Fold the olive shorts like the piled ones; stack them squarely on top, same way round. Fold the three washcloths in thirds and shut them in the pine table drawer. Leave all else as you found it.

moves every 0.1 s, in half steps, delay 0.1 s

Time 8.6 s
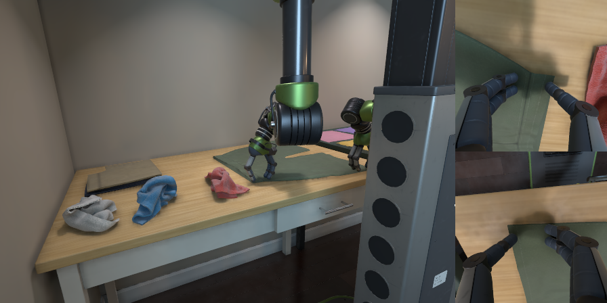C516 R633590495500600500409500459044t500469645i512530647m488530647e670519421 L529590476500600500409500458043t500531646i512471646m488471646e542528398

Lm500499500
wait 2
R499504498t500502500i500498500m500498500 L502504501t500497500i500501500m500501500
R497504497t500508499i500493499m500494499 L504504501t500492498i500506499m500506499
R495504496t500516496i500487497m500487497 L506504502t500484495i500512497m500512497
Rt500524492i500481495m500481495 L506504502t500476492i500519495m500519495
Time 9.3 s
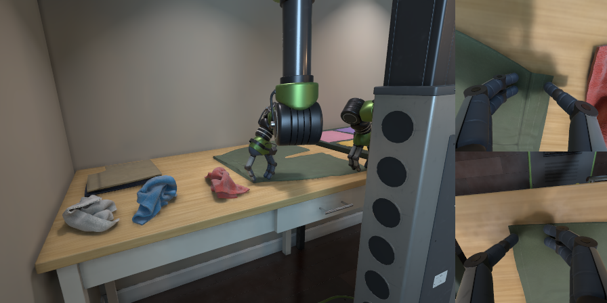C516 R632590494499600500409499459033t500475644i512525646m488525646e670520422 L529590476500600500409500458033t500524644i512474646m488475646e541529398

R497502497t500522491i500481494m500481494 L506502502t500477492i500519495m500519495
R495500496t500513496i500487497m500487497 L506500502t500485495i500514497m500514497
Rt500503501i500495500m500495500 L506500502t500494499i500507499m500507499
R493500496t500497504i500499502m500500502 L506500502t500500502i500503501m500502501
R493500496t500495504i500502502m500503502 L506500502t500504503i500499501m500499501
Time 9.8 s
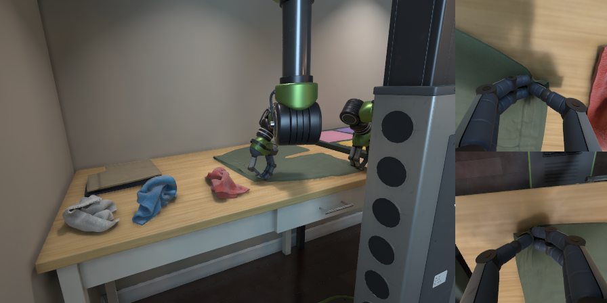C516 R631591494500600500409500459000t500493640i512509643m488509643e671520422 L531591477500600500409500458000t500506639i512490643m488491642e541529399

R493500496t500492504i500506502m500506503 L506500502t500508505i500495503m500495503
R495500496t500490504i500508503m500508503 L506500502t500511505i500492503m500492503
R495500496t500494503i500505502m500506503 L506500502i500495503m500494503
R495500496t500495502i500503502 L506500502t500502501i500499501m500499501
R495502496498500499500t500501500i500499500m500499500 L506502502t500496499i500504499m500504499
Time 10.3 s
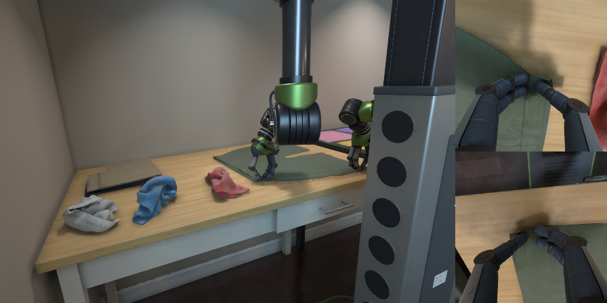C516 R630590494500600501409500459013t500485644i512515646m488515646e671520424 L532590478500600500409500458013t500515644i512486646m488485645e541529399

R493502496t500509497i500493498m500494498 L506502502t500489496i500508497m500509497
Rt500516493i500488495m500488495 L506502502t500482492i500513495m500513495
R493502496t500522489i500483493m500483493 L506502502t500481490i500515494m500515494
R495500496t500517491i500486494m500485494 L506500502t500484492i500513495m500513495
R495500496t500515492i500487494 L506500502i500513495
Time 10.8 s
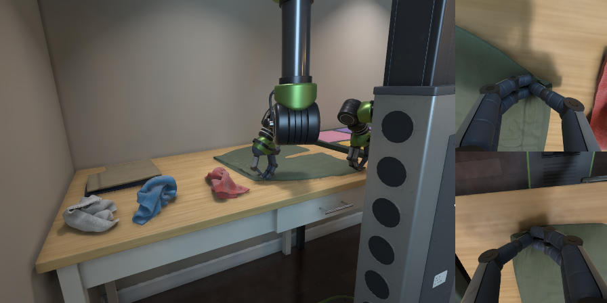C516 R629591493500600500409500459000t500495640i512507643m488507643e672520425 L533591478500600500409500458000t500506641i512493643m488494643e541529400

R495500496 L506500502m500512495
Rt500514493i500488495
Lt500485493i500512495m500511495
Rm500489495 Lt500486494i500511496m500510496
Rm500488495 Lt500485492i500512494m500512495
Rt500516492i500487494m500487495 Lt500483491i500514494m500514494
Ri500486494m500487494 Lt500482490i500515493
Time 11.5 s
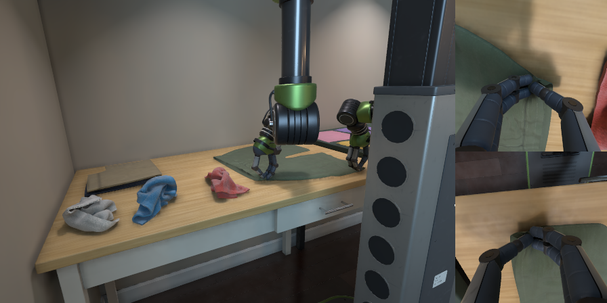C516 R628591493500600500409500459000t500495641i512506644m488506644e672520425 L533590478500600500409500458000t500506642i512494644m488494644e541529400

Rt500516491m500486494 Lm500514493
Ri500485493
Rt500517490
Rm500485493
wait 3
R499494502501504502500 L500498500502498499500
R497488503503506503500 L499494502504496499500
R495480509504512507500 L497490503507492498500
R492472512506516510500 L496484507511488497500
R491464518507522512500 L493478509514486494500
R490456522508526515500 L492474512517482492500
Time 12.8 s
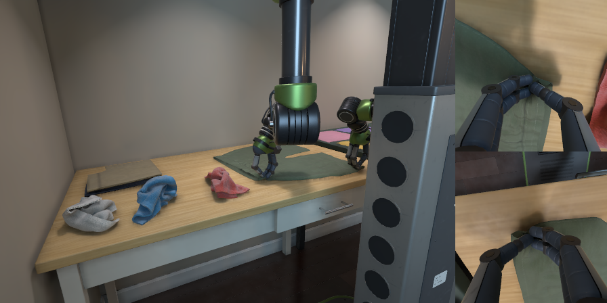C516 R627588494496600502407497465000t500495641i512506644m488506644e671520424 L533589479501600504411503454000t500506642i512494644m488494644e541529399

R489452524508528517500 L490470514519480493500
R489448524509528519500 L492470514519480493500
R489448526509528519500 L490468514521480493500
R489448526509528519500 L492468514521480491500
R488448528509530519500 L490468514521478491500
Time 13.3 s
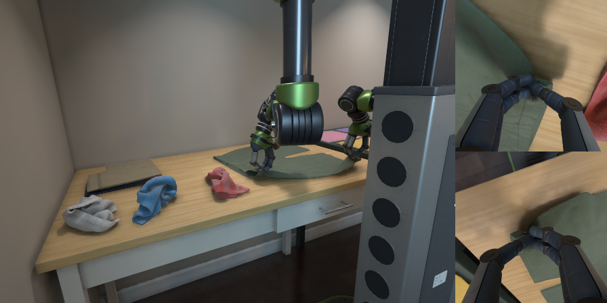C516 R625578499486599509402487482000t500495641i512506644m488506644e667521422 L532583482505598517418514444000t500506642i512494644m488494644e542528397

R488448530511528522500 L489468516519478491500
R485448531511528522500 L489468516519478491500
R485448531511528522500 L489468518519476491500
R485450533510528524500 L489468518519476491500
R485450533510526524500 L489468518519476491500
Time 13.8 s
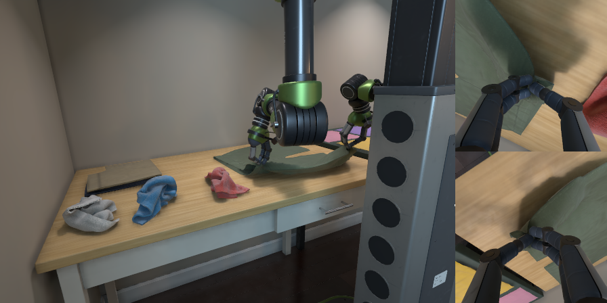C516 R622568505475595519403474499000t500495641i512506644m488506644e663521421 L530577486508595530429527435000t500506642i512494644m488494644e543528395

R485450533508526523500 L488468520520476489500
R484450535508524523500 L488468520520474489500
R483450537509524525500 L488468521520474489500
R483450539509524525500 L488470521518474488500
R483450539509524527500 L488470521518474486500m500514493
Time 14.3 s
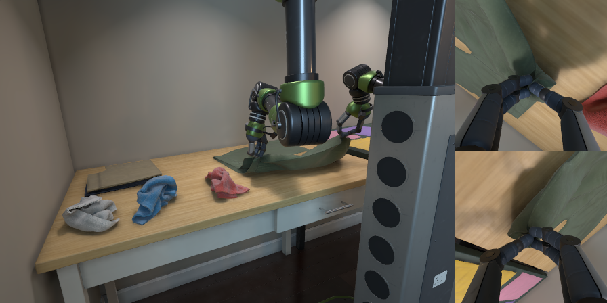C516 R618559513464588530410459513000t500495641i512506644m488505644e658523423 L527571490508590544443540428000t500506642i512494644m488494644e544528394

R483452537509522525500 L488470520518474486500
R489464526507516519500 L492478514513480491500
hold
hold
R500498500
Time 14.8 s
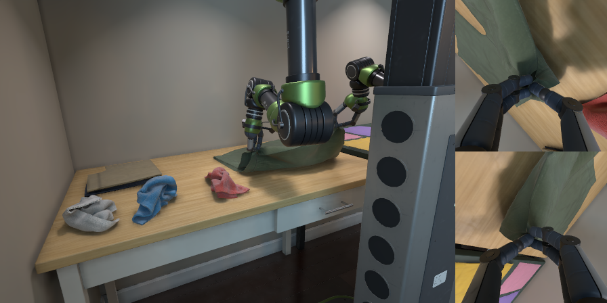C516 R616551518457582539418447521000t500495641i512506644m488505644e655524425 L526567494507585552456550425000t500506642i512494644m488494644e545528395

hold
hold
hold
hold
R494484513504506509500 L496490507505492495500
R487470525505512518500 L492480514511482491500
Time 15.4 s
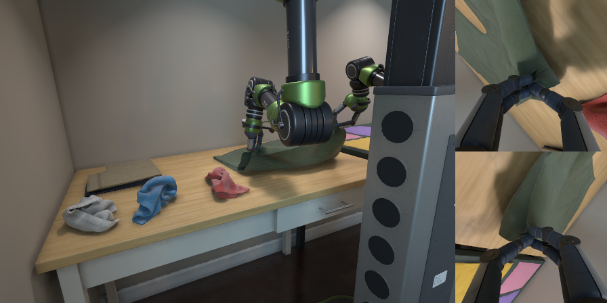C516 R616551519457581539418446521000t500495641i512506644m488505644e655524425 L526567494507585553456550425000t500506642i512494644m488494644e545528395

R481456538508518525500 L488472521516476486500
R480452542509520527500 L487470525517472484500i500515493
R479452546509518527500 L486470527517472484500
R479454546508518529500 L486468527517472484500
R476452549510516530500 L486468527517472482500
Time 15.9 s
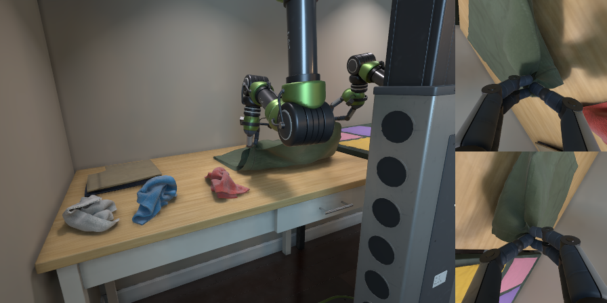C516 R612543526449572548431433527000t500495641i512506644m488505643e651526429 L523562499505579561473560425000t500506642i512494644m488494644e546528397

R476452549510516530500 L484468527516472482500
R475450551510516530500 L484468529516472482500
R475448553510516530500 L483468531516474482500m500514493
R474448557510516530500 L483468533516474482500
R471448558510514530500 L482468534516474482500
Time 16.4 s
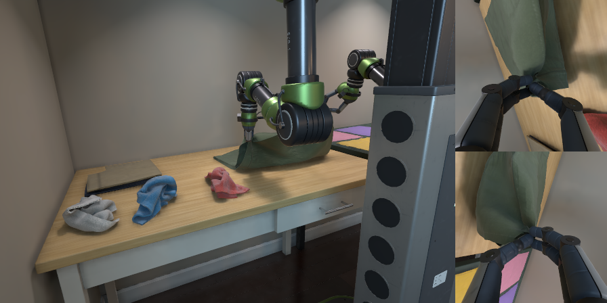C516 R607534537442557558448419528000t500495641i512506644m488505643e648528436 L520555505502571570494570429000t500506642i512494644m488494644e545529400

R471450560510512532500 L482470536514474481500
R469452560510512532500 L481470538514474479500
R468456564508512531500 L480474540514476479500
R467462566506512531500 L480476540512476479500
R466474569502514532500 L478482542510476478500
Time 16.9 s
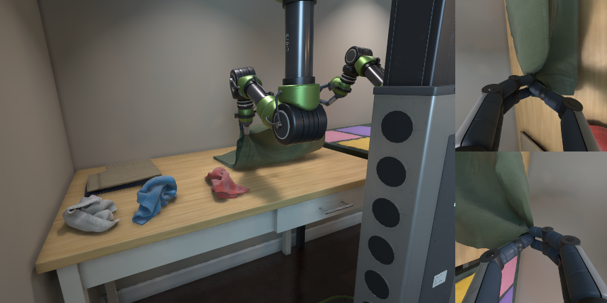C516 R600524549438541566468409527000t500495641i512505644m488505643e645529446 L516550513499564577516576437000t500506642i512494644m488494644e544529406

R465486571497514532500 L478490542508474477500
R465502571491514531500 L478500542507474475500
R467518567488514530500 L480510540503474474500
R468530564482514528500 L481516538501476473500
R471540560480514526500 L482522536499476473500
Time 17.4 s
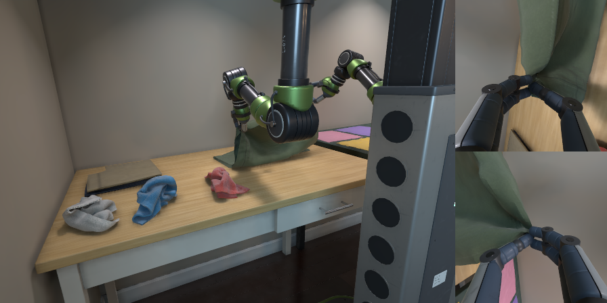C516 R594524563437531571490406533000t500495641i512505644m488505643e643529456 L512549521496561579538574445000t500506642i512494644m488495644e541529413

R472544556478514525500 L483524533497478474500t500482490
R473548553479516523500 L483526531497478474500
R474546549477516523500 L486526529495478474500
R477546545477516523500 L486526527495478474500
R477544544477516523500 L486526527495478474500
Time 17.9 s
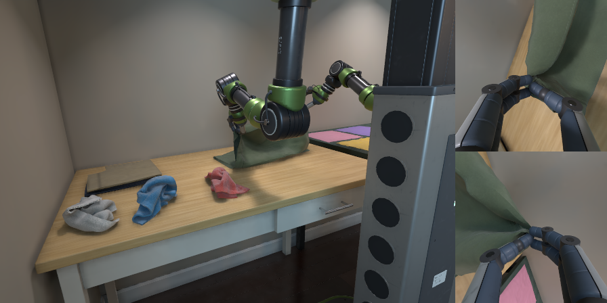C516 R588532575439531572509412546000t500495641i512505644m488505643e641529464 L509554528495564577558564450000t500506642i512494644m488495644e538529419

R480544542475516522500 L487526525493478473500
R480542542475516522500 L487524525493480473500
R480540540475516522500 L487522523493480473500
R482534534478514521500 L490520520494482476500
R486528527481514517500 L491516516493484479500
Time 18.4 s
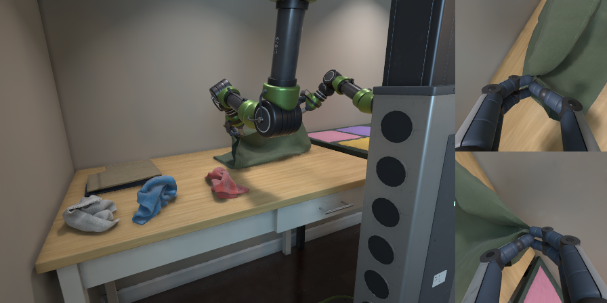C516 R584541583442534573527423558000t500495641i512505644m488505643e640528471 L506560533496568573575550457000t500505642i512494644m488495644e534528425

R490520520486510513500 L492512512496488484500
R492516514489508509500 L495508509497490489500
L497504503498494491500
L499502502499496496500
R500500500 Lm500514493
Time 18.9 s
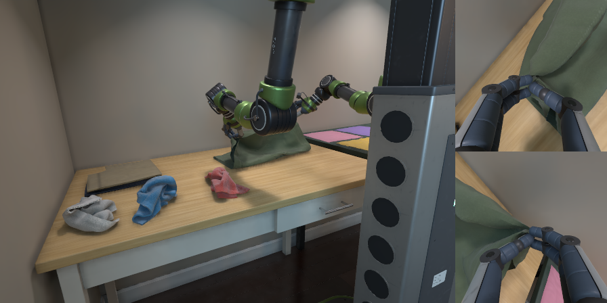C516 R582545587443536574536431562000t500495641i512505644m488505643e639527474 L505562536498571571583541462000t500505642i512494644m488495644e533527428

hold
L501498498
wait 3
L501496496
R501496496
hold
hold
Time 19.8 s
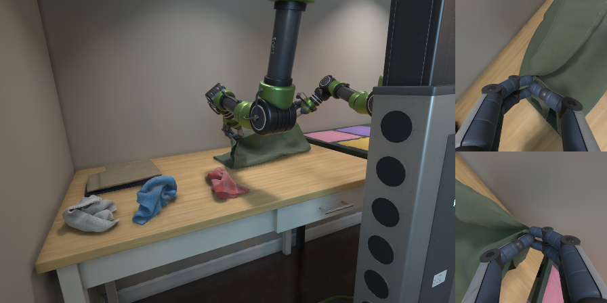C516 R582545587443537574536431562000t500495641i512505644m488505643e639527474 L505562536497571571583541462000t500505642i512494644m488495644e533527428

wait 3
R503498497 L501498496
R504498495 L502498494 B501500500
R505498491 L503498490 B503500500
R505498489 L506498487 B505500500
R506500485 L506500485 B507500500
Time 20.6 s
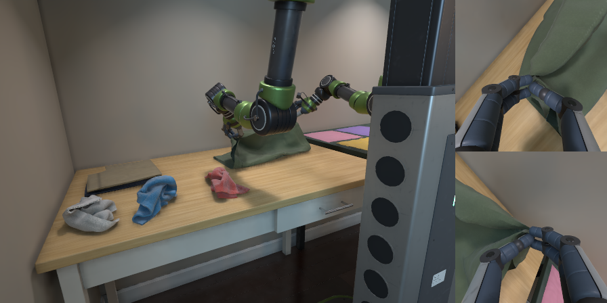C516 R582545587443537574536431562000t500495641i512505644m488505643e639527474 L505562535497571571583541462000t500505642i512494644m488495644e533527428

R507500481 L507500481 B509500500
R511500476 L511500476 B510500500
R512498472 L512498472 B511500500
R513498468 L513498468 B512500500
R514496464 L514498464 B514500500
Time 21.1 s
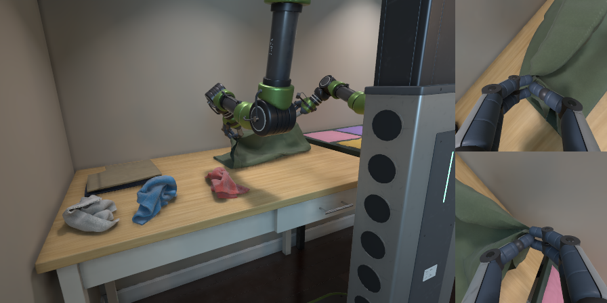C516 R582545588443537574536431562000t500495641i512505644m488505643e638528474 L505562536497571571583541462000t500505642i512494644m488495644e533528428

R515498463 L517500463 B515500500
R517500461 L517500461 B516500500
R517500461 L518500459 B517500500
R518500457 L518498457 B517500500
R518498457 L518498457 B517500499
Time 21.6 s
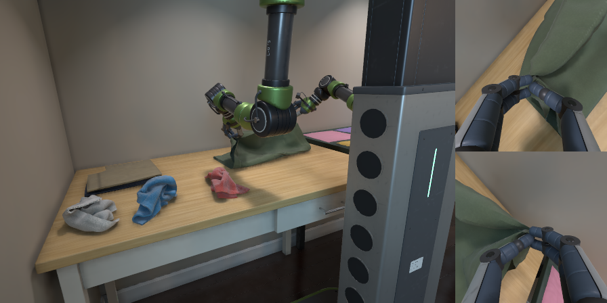C516 R581545588443537574536431562000t500495641i512505644m488505643e636529475 L504562537497571571583541462000t500505642i512494644m488495644e533529429

R519498455 L519498455 B517500499
R519498455 L519498455 B518500500
R518498457 L519500455 B517500500
R518498457 L518498459 B517500500
R518498459 L518498459 B516500500
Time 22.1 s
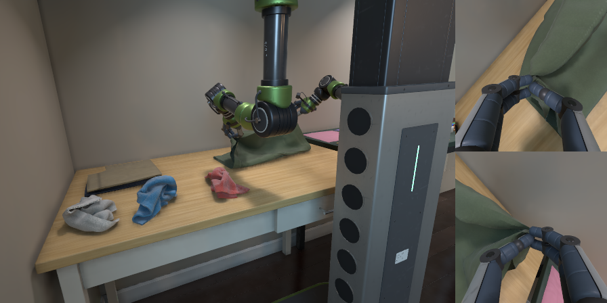C516 R582545588443537574537431562000t500495641i512505644m488505643e635529475 L505562537498571571583541462000t500505642i512494644m488495644e534529430

R518498459 L517498461 B515500500
R517500463 L515498463 B514500500
R514498464 L514500464 B513500500
R513498468 L513498468 B512500500
R512498472 L512500472 B510500500
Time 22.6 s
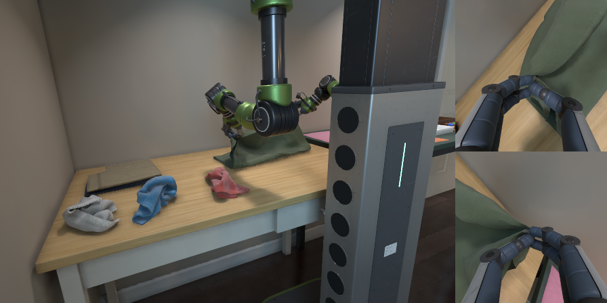C516 R582545588443537574536431562000t500495641i512505644m488505643e633529474 L505562536498571571583541462000t500505642i512494644m488495644e535529430

R511498476 L511498476 B509500500
R508500479 L508498479 B507500500
R507498483 L507498483 B505500500
R506498487 L506498487 B503500500
hold
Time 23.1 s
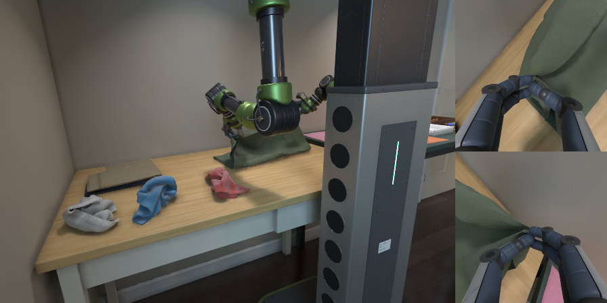C516 R582545587443537574537431562000t500495641i512505644m488505643e632529473 L505562536498571571583541462000t500505642i512494644m488495644e536528430

hold
hold
hold
hold
R499502502498500501500 L499502502499498498500
R496506505495502505500 L499504504499496496500
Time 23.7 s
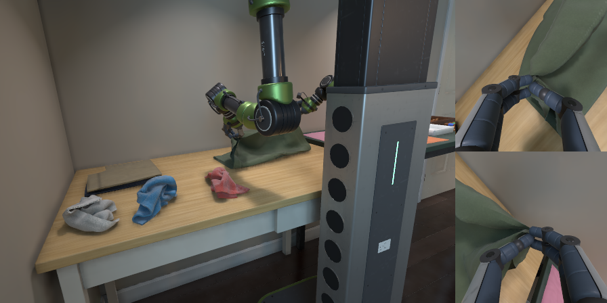C516 R582545587443537574537431562000t500495641i512505644m488505643e632529473 L505562536498571571583541462000t500505642i512494644m488495644e536528430

R495512511490502507500 L496506505498494491500
R491518516485504510500 L495508509497490487500
R489524524480506513500 L492512512495488482500
R486528529477506516500 L491516518493484479500
R485532533472506517500 L488520520492484477500
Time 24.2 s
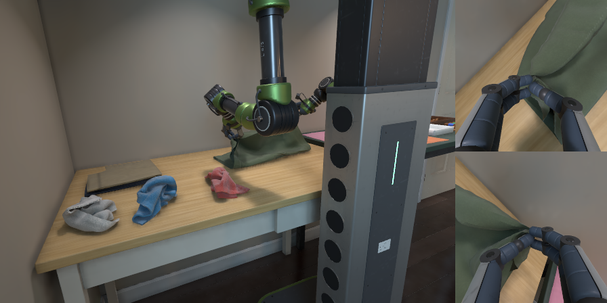C516 R581548590443540572542439567000t500496641i512505644m488505643e631529478 L504564537499572569588534466000t500505642i512494644m488495644e534529433

R485532533472506519500 L488520520492482475500
R485534533470508519500 L488520520491484475500
R485534533470508519500 L491520518491484475500
R485532533470508517500 L491518518491484475500
R485532533470508517500 L491520518490482476500
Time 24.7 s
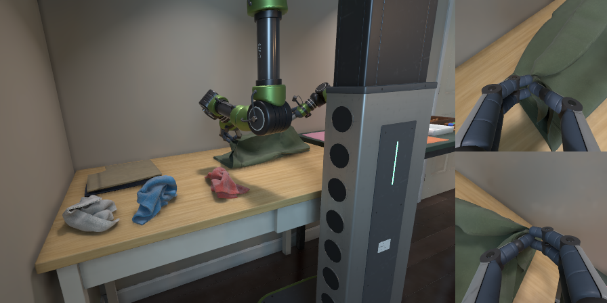C516 R577555597441546566551458575000t500496641i512505644m488505643e630529489 L502568541504576565595517474000t500505642i512494644m488495644e531529439

R485534533470508517500 L488520520490482476500
R484534535471508515500 L488522520490482476500
R484536535469510514500 L488520520490484476500
R484536535470510512500 L488522520488484476500
R482538534470510512500t500516491 L488520521488484476500
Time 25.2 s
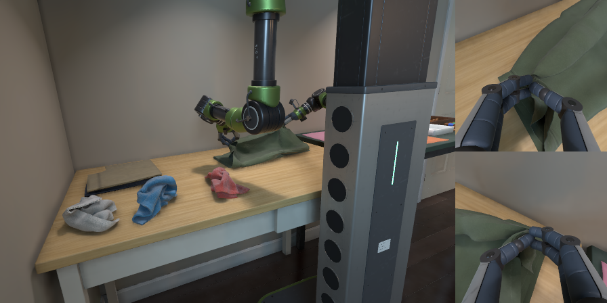C516 R574562604439552560559479578000t500496641i512505644m488505643e629528499 L500572545509579560599500485000t500505642i512494644m488495644e527529444

R482538536470512512500 L488522521488482476500
R482540536470512512500 L488522521488482476500
R481540538468514510500 L490524522488482476500
R481542538469514508500 L487524523488482476500
R480542540469516506500 L489526524488482478500
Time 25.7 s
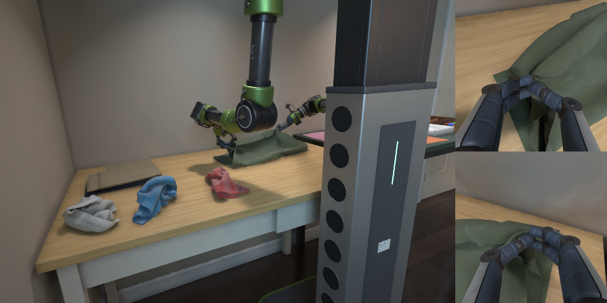C516 R570571611439559553566500575000t500496641i512505644m488504643e627525511 L498577550516582555598483497000t500505642i512494644m488495644e522529451

R480544540470516504500 L487526523488482478500
R480544540470518504500t500516491 L487528523486482477500
R480544540470518502500 L487526523485482479500
R481544538471518500500 L488526521485482479500
R482540534475518499500 L488524520486482482500
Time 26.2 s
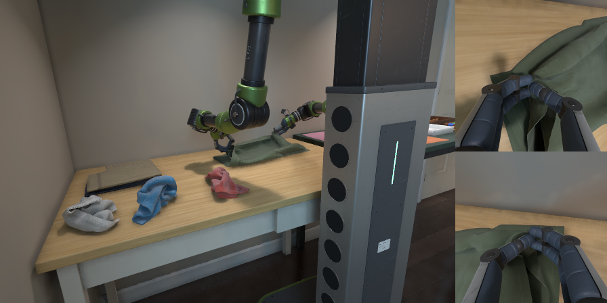C516 R566580619443568546573517566000t500496641i512506644m488504643e624520524 L495582555522584549594468511000t500505642i512494644m488495644e517527457

R486534529478516498500 L491522516488484484500
R490526522484514498500 L492518512491488489500
R492518514488510497500 L495512509494492492500
R496510507492506498500 L496506505497494495500
R497504503
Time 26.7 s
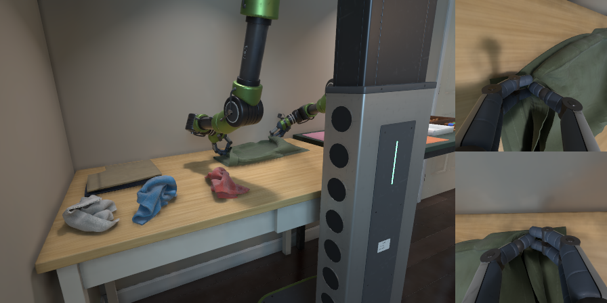C516 R564586624448574542579524556000t500496641i512506644m488504643e622516532 L494587558526585545590461521000t500505642i512494644m488495644e514526461

R500500500498502499500
hold
hold
hold
R505500495 L501498496
R508500492 L500498494
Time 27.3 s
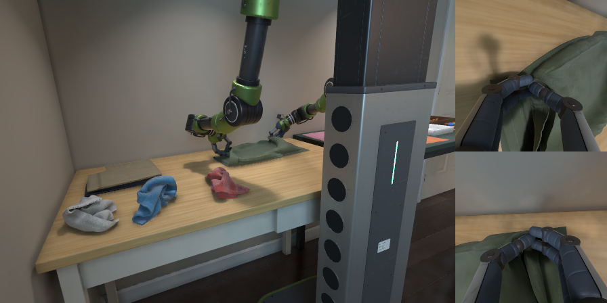C516 R564587625449575542580524555000t500496641i512506644m488504643e621516532 L494587558526585545589460523000t500505642i512494644m488495644e514526461

R511500489 L499498489
R512498487i500485493 L499500487
R512498487 L497500487
R511496489i500486493m500487494 L497500489
R510498493t500510495i500491496m500492497 L496498491t500488494i500510495m500509496
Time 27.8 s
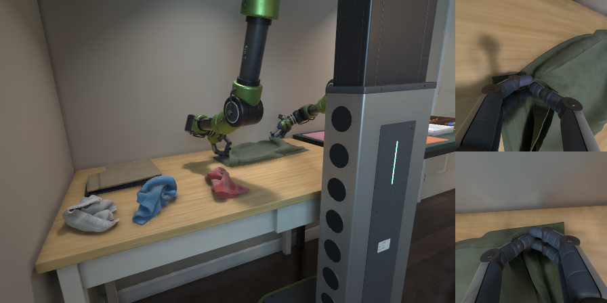C516 R566587623449575542580524555000t500496641i512505644m488504643e623518530 L493587556526585545589460523000t500505642i512494644m488495644e514526460

R509498496t500498501i500502500m500503501 L496496493t500501501i500499500m500498501
R508498500t500489504i500509502m500510503 L495496495t500510503i500492502m500491502
R508496502t500487505i500510503m500511503 L495496496t500512504i500491502m500490502
R508496502t500484504i500512502m500513502 L494496498t500515504i500489502m500488502
R508496502t500493502i500506501m500506501 L492496498t500507502i500494501m500494501
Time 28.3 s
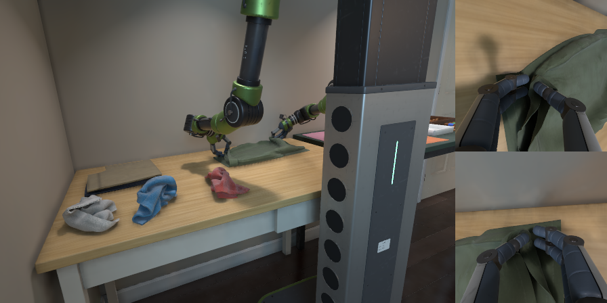C516 R567587623449575542580524555014t500484646i512515647m488515647e623518529 L492586556526585545589460523014t500516645i512485646m488485646e514526460

R508496502t500494500i500506500m500506500 L493498496t500506500i500494500m500495500
R508498502 L493498496m500497500
R508498502t500496500i500505500m500505500 L493498496t500504500i500495500m500495500
R508498502t500497500m500503500 L493496496t500503500
R508496502t500495500i500505500m500505500 L495496496t500505500i500495500m500495500
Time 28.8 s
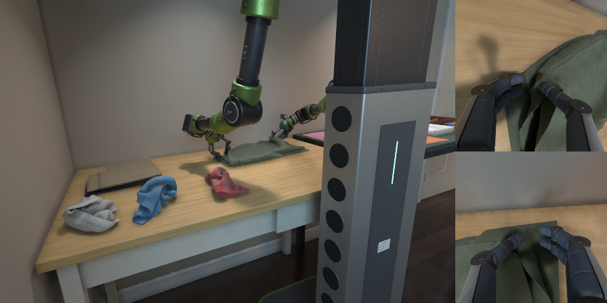C516 R569586624449575542580524555028t500477646i512522647m488522647e624517530 L491586555526585545589460523028t500523646i512478647m488478647e513526460

R508496502t500497500m500503500 L495496496
R506496502t500495500i500505500m500505500 L495496496t500505500i500495500m500495500
R506498502 L493496496
R509498505 L490498497
R512498508 L487498496
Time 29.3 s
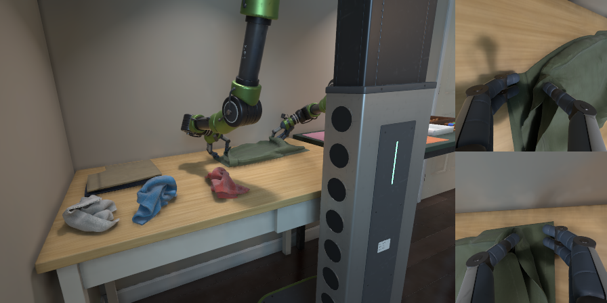C516 R570586624449575542580524555039t500471646i512527647m488527647e624517531 L489586555526585545589460523039t500529646i512473647m488473647e513526460

R518496511 L481498495
R523494515 L473496492
R530494519 L465494490
R535492522 L459492491
R539488523 L455488490
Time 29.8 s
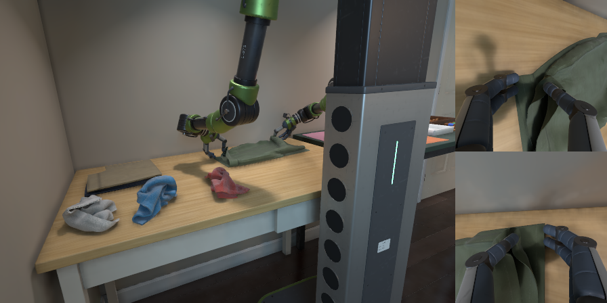C516 R574586628449575542580524555040t500471646i512528647m488528647e625515534 L484585554526585545589460523039t500529646i512472647m488472647e510525462

R541484524 L454484487
R542478522 L456480486
R540474520 L459476484
R539470517 L461472483
R536466514 L465466484
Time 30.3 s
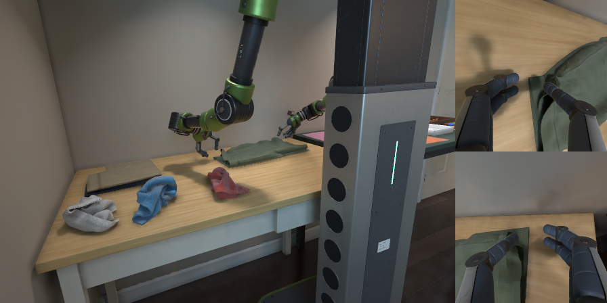C516 R582582632449575542580524555040t500471646i512528647m488528647e628513538 L475582551526585545589460523039t500529646i512472647m488472647e506524463

R533464509 L467462483
R531460509 L473460484
R526462503 L479462486
R520464502 L485466487
R515470500 L491472489
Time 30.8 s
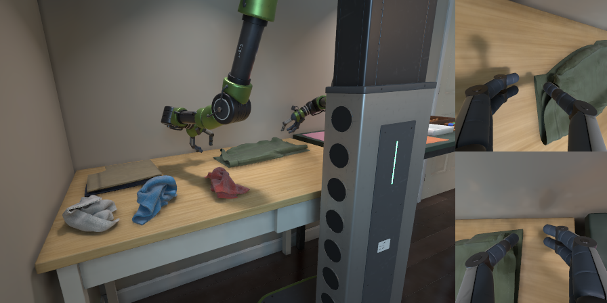C516 R588575634449575542580524555040t500471646i512528647m488528647e630513537 L470575549526585546589460523040t500529646i512472647m488472647e504524463

R511476499 L492478492
L496486493
hold
hold
L501498498
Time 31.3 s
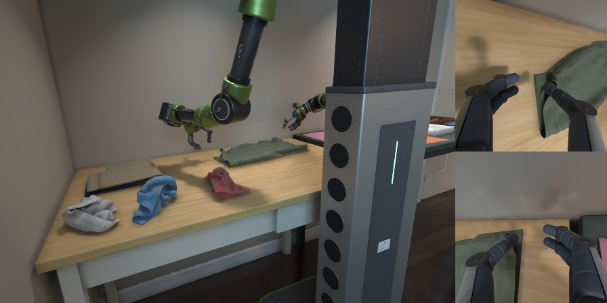C516 R589572634449575542580524555040t500471646i512528647m488528647e631514536 L469572548526585545589460523040t500529646i512472647m488472647e504524462

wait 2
R495496495t500492500i500508500m500508500 L508498502498498499500t500508500i500492500m500492500
R490496491499500498500t500484500i500516500m500516500 L515496506498496501500t500517500i500483500m500483500
R482494484499500496500t500477500i500523500m500524500 L526496511495492503500t500524500i500476500m500476500
R473494478498500491500t500478500i500522500m500522500 L535494516493488504500t500524500i500476500m500476500
R464492471497500489500 L545492523490484506500
R457492467496500486500t500493499 L555492526488480507500
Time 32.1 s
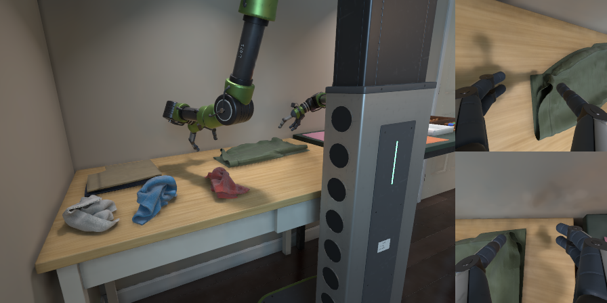C516 R584572631452578541581521554093t500444646i512554647m488554647e629516533 L475571551521588543588464531097t500558646i512444647m488444647e508525461

R453494466496500486500 L560494529488478507500
R453494466496500486500 L560496529487478509500
R453496466496500486500 L558496531487478509500i500499500
R455498467494500486500 L558498531485476508500
R457498469494502484500 L554498530485476508500
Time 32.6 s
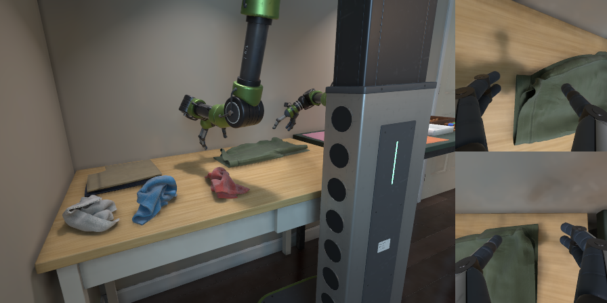C516 R576571625459583538583516554095t500443645i512555647m488555647e625519528 L484571556511592537585472545100t500559646i512442647m488442647e516527459

R457500469494502484500 L553502527485476508500
R459502470494500484500 L551504525487476509500
R462504471496500486500 L549504524487476509500
R464506473496500486500 L547506524487476509500
R466506474496500486500 L544506523487476509500
